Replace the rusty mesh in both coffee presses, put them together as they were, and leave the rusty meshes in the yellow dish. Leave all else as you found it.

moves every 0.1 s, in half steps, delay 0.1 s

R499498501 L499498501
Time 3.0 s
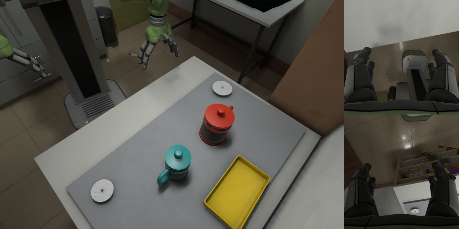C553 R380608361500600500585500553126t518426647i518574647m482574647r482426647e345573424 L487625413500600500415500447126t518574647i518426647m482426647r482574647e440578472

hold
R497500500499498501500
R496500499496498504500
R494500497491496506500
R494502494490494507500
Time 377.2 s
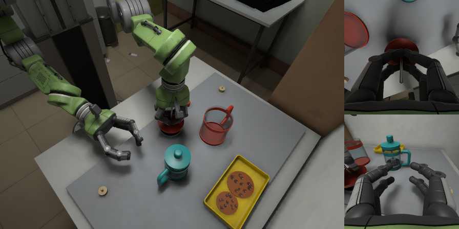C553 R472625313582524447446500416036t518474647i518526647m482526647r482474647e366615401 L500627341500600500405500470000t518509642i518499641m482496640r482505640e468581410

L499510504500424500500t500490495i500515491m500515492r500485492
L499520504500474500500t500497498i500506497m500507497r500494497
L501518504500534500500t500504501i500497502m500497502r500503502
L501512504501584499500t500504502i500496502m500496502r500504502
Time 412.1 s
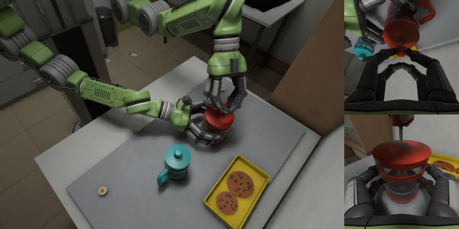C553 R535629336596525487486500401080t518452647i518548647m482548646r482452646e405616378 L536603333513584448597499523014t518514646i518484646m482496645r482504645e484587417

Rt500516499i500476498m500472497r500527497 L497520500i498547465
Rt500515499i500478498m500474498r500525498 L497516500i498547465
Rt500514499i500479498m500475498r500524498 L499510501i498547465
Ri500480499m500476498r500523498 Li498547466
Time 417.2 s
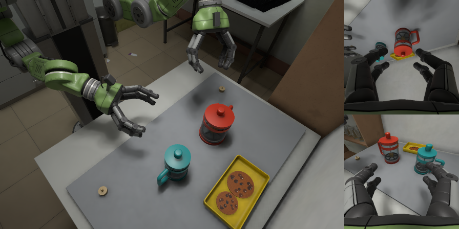C553 R481615335591534476474500403105t518440647i518560647m482560646r482441647e368615398 L527591362512585448597500523059t518538646i518462646m482463646r482537646e477588433

done
